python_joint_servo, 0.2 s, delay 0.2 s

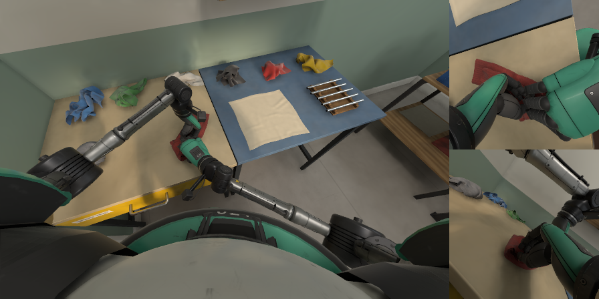R joints 17 16 -69 102 -33 -29 53, 357 184 812, 41 43 -81, 56 58 59, 5, tips 15 37 124, 21 57 126, 4 57 125, -13 57 121, -28 59 109. L joints 36 34 -44 98 46 -103 0, 395 194 811, -51 43 -74, -56 48 67, 7, tips 16 -37 124, 21 -60 125, 4 -58 124, -13 -55 121, -27 -57 109. Torso joints 285. Base. Head 5 57. Camera 104 6 1321, 47 5 -88, 9 -100 -1
right.servo_j([0.294, 0.279, -1.199, 1.785, -0.575, -0.505, 0.934])
right.gripper.move(0.005)
right.move_thumb(0.015, 0.037, 0.124)
right.move_index(0.021, 0.057, 0.126)
right.move_middle(0.004, 0.057, 0.125)
right.move_ring(-0.013, 0.057, 0.121)
right.move_little(-0.028, 0.059, 0.109)
left.servo_j([0.629, 0.599, -0.764, 1.709, 0.800, -1.799, 0.004])
left.gripper.move(0.007)
left.move_thumb(0.016, -0.037, 0.124)
left.move_index(0.021, -0.060, 0.125)
left.move_middle(0.004, -0.058, 0.124)
left.move_ring(-0.013, -0.055, 0.121)
left.move_little(-0.027, -0.057, 0.109)
torso.move(0.285)
base.move(0.000, 0.000, 0.000)
head.move(0.089, 0.993)

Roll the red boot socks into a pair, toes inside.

right.servo_j([0.296, 0.278, -1.199, 1.782, -0.573, -0.505, 0.933])
right.gripper.move(0.006)
right.move_thumb(0.015, 0.037, 0.125)
right.move_middle(0.004, 0.059, 0.126)
right.move_ring(-0.013, 0.058, 0.121)
left.servo_j([0.576, 0.644, -0.720, 1.781, 0.808, -1.720, 0.008])
left.gripper.move(0.025)
left.move_thumb(0.015, -0.026, 0.124)
left.move_index(0.021, -0.066, 0.125)
left.move_middle(0.004, -0.066, 0.125)
left.move_ring(-0.013, -0.066, 0.121)
left.move_little(-0.027, -0.068, 0.109)
head.move(0.086, 0.993)
